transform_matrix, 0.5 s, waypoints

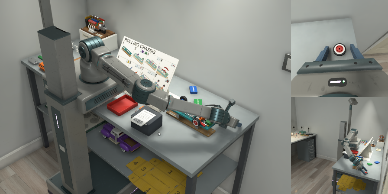R 403 -664 17, 79 -2 -62, -3 -100 0, 70. Base. Camera -931 -1278 1134, 61 56 -57, 68 -74 0
matrix: 0.617 -0.029 0.787 0.403 -0.016 -1.000 -0.024 -0.664 0.787 0.002 -0.617 0.017; gripper: 0.070
base: 0.000 0.000 0.000

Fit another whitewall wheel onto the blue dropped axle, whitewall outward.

matrix: 0.617 -0.030 0.786 0.403 -0.017 -1.000 -0.025 -0.664 0.787 0.002 -0.617 0.017; gripper: 0.032
